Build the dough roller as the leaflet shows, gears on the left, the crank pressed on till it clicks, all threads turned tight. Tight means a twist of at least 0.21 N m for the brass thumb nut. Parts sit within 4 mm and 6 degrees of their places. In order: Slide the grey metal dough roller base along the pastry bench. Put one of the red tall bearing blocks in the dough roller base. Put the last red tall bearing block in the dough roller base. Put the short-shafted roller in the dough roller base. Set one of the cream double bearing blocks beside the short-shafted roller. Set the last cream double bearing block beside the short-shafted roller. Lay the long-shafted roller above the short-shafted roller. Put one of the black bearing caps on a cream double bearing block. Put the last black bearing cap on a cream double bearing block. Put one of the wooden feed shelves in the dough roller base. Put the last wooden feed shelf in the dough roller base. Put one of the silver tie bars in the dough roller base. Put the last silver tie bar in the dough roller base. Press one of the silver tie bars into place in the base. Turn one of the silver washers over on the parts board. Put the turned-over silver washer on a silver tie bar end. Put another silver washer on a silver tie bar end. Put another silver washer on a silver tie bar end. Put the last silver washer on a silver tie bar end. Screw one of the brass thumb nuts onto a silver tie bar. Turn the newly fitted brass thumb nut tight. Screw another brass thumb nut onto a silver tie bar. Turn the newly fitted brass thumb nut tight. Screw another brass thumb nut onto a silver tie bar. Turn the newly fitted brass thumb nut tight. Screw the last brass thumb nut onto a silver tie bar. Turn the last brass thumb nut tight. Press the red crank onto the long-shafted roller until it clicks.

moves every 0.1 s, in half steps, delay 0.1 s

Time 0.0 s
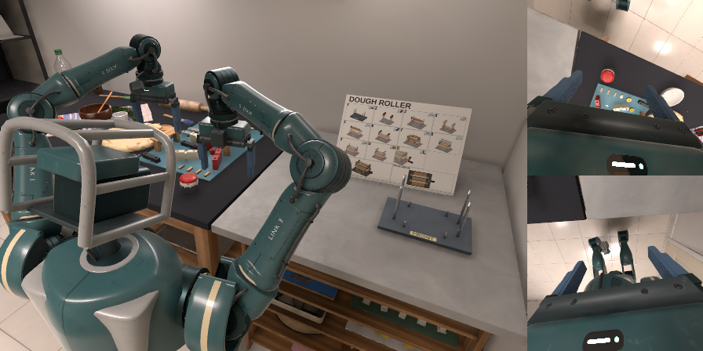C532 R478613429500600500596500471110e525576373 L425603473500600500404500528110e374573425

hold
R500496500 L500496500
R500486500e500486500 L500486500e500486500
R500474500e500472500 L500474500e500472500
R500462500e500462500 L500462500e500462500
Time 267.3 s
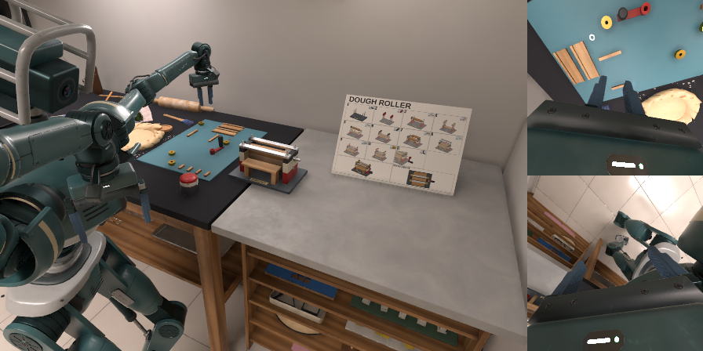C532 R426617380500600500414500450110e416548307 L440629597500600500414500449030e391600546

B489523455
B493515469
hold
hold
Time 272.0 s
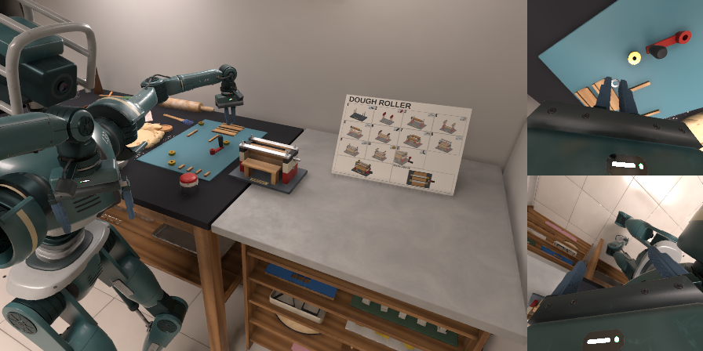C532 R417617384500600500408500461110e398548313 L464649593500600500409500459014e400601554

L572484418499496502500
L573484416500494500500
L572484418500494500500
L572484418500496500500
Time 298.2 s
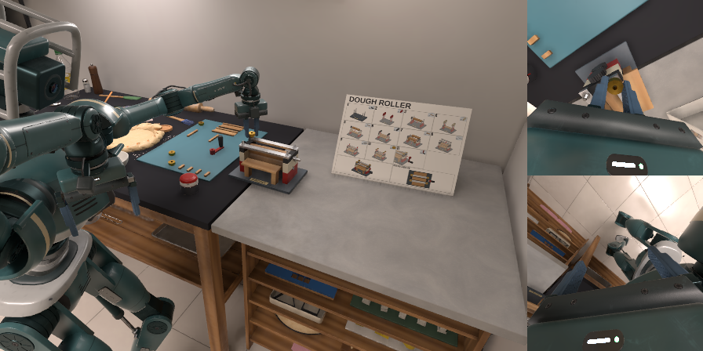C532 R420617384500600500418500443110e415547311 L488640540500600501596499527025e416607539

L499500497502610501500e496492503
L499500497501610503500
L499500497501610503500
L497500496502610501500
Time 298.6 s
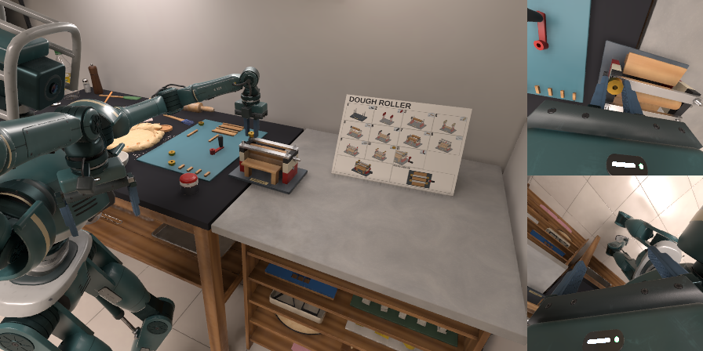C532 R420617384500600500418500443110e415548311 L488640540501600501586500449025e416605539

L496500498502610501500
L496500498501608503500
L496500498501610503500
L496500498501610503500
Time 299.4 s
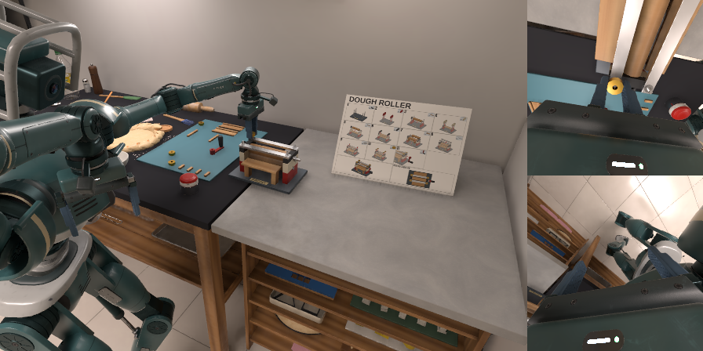C532 R420617384500600500418500443110e415548311 L488640540501600500444501417025e416605539

L497500501502608501500
L497500501502610501500
L497500501502608501500
L498500499502608501500
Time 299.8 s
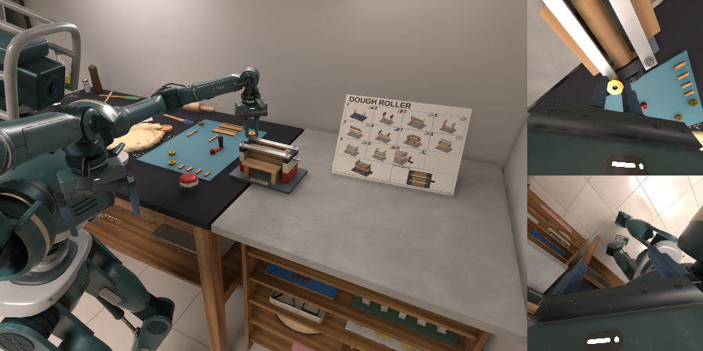C532 R420617384500600500418500443110e415548311 L488640540501600500401501484025e415605539

L498500499502608501500e499492502
L500500500502610501500
L500500500502608501500
L500500500502608501500
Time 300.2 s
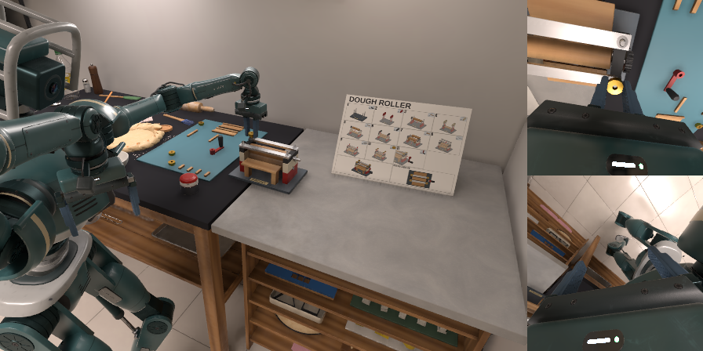C532 R420617384500600500418500443110e415548311 L488640540500600500420500560025e415604540

L500500500502602501500
L500500500502564501500
hold
hold
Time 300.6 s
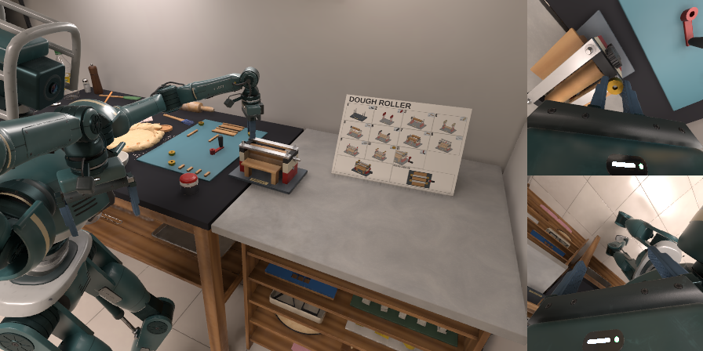C532 R420617384500600500418500443110e415548311 L488640540500600500475500597025e415604540

hold
L500500500502500501511
hold
hold
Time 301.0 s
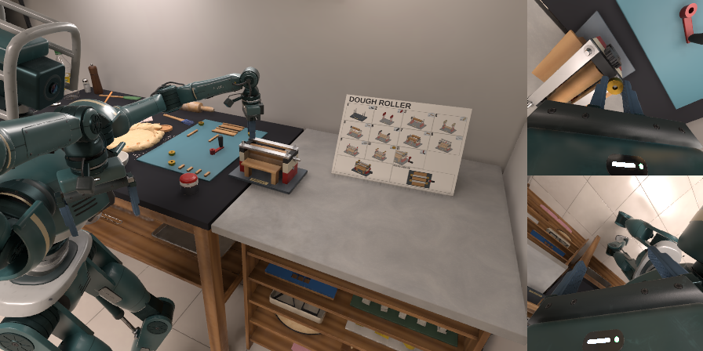C532 R420617384500600500418500443110e415548311 L488640540500600500477500597030e415604540

hold
L500500500501476498500
L500500500501434498500
L500500500500404500500
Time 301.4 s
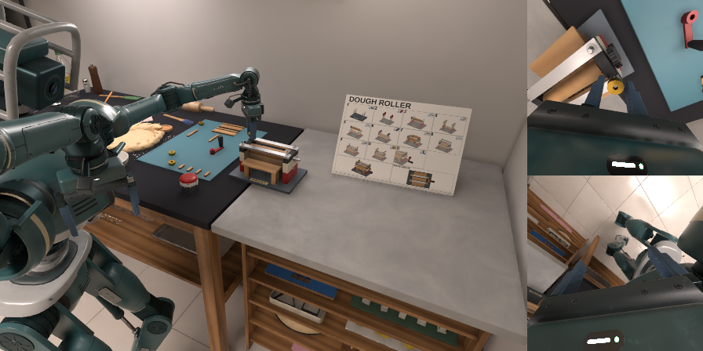C532 R420617384500600500418500443110e415548311 L488640540500600501470500595036e415604540

L500500500500394500500
L500500500498390499500
L500500500498390499500
L499500502500392500500
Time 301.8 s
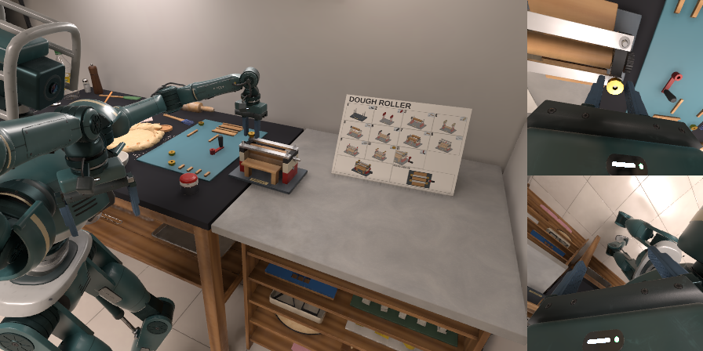C532 R420617384500600500418500443110e415548311 L488640539500600500408500539036e415604539

L500500500500392500500
L500500500499392497500e496498503
L500500500499392497500
L500498500498392499500
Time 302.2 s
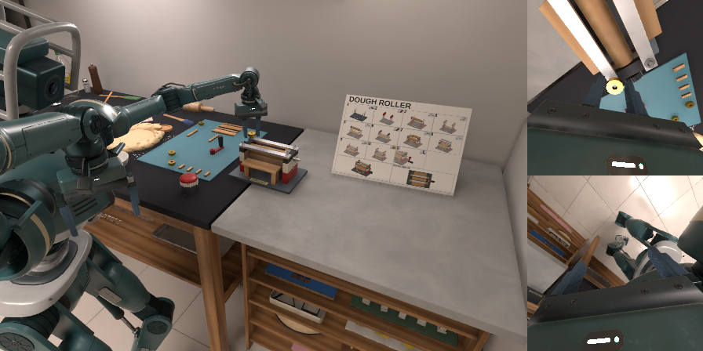C532 R420617384500600500418500443110e415548311 L488640540501600501408501460036e415604539

L500500500500394500500
L500500500500392500500
L500500500498392499500
L500500500498392499500
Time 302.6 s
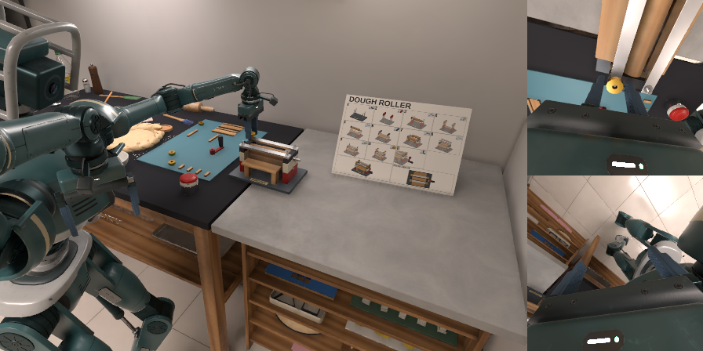C532 R420617384500600500418500443110e415548311 L488640540500600501466501406036e416605539

L500500500500392500500
L500500500500392500500
L500500500500392500500e497496501
L500500500500392500500
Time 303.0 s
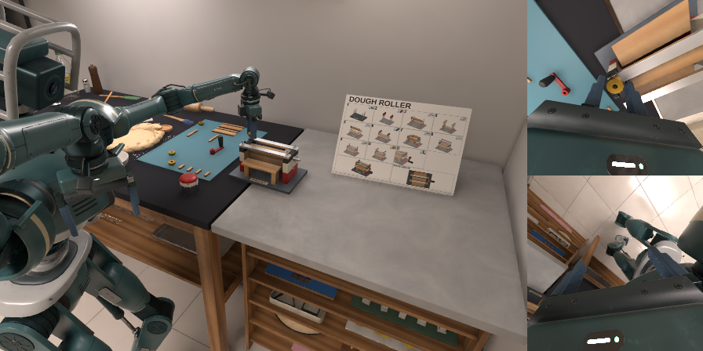C532 R420617384500600500418500443110e415548311 L488640540500600501544500410036e416606539

L500498500501392498500
L500500500500392500500
L500500500498392499500
L500500500499392497500
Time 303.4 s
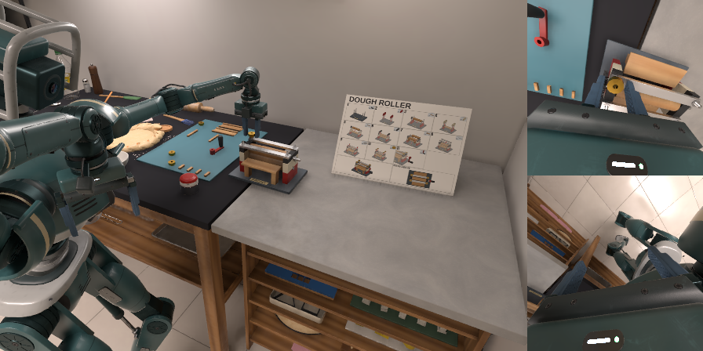C532 R420617384500600500418500443110e415548311 L488640540500600501596500471036e416605539

L500500500500392500500
L500500500500392500500
L500500500498392499500
L500500500498392499500
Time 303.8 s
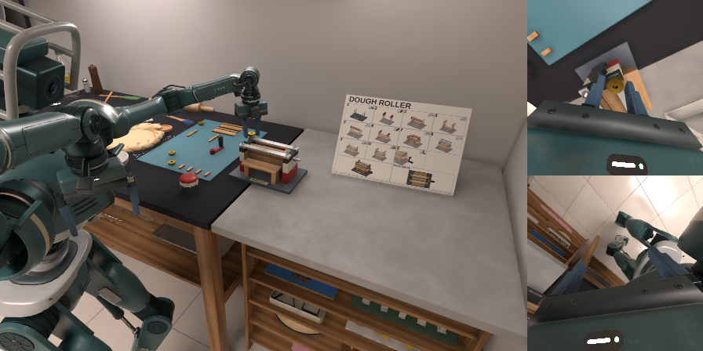C532 R420617384500600500418500443110e415548311 L488640540500600501587499550036e416606539

L500500500500394500500
L500500500500416500500
L500500500500458500500
hold
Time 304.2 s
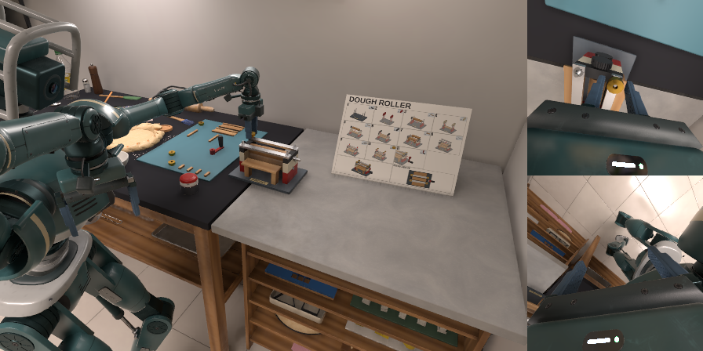C532 R420617384500600500418500443110e415547311 L488640540500600501538499593036e416607539

hold
L500500500500500500464
hold
hold
hold
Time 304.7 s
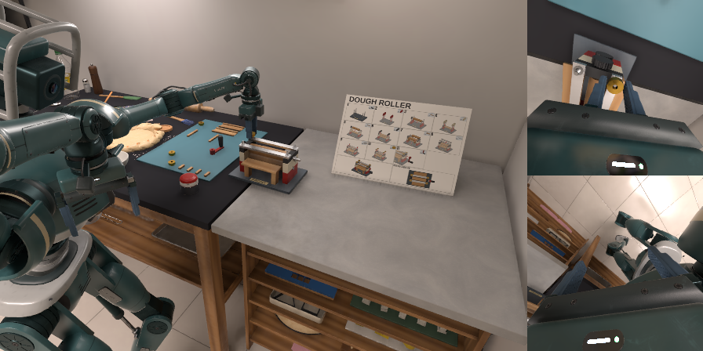C532 R420617384500600500418500443110e415547311 L488640540500600501536499593027e416607539

L499500497500508500500
L499500497500546500500
L499500497500586500500
L501500498500606500500
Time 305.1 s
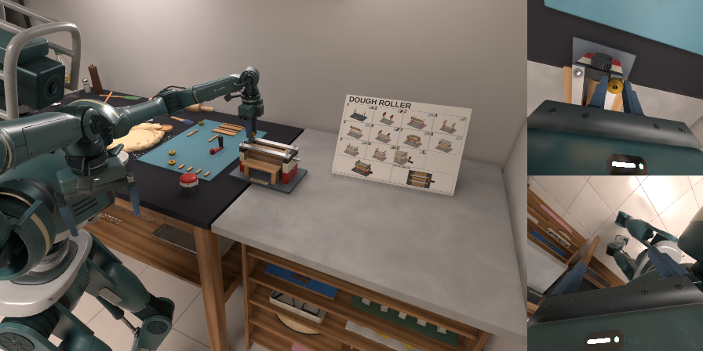C532 R420617384500600500418500443110e415547311 L488640540500600501549499587026e416607539

L501500498502610501500
L499500497502608501500
L499500497502610501500
L499500497501612503500
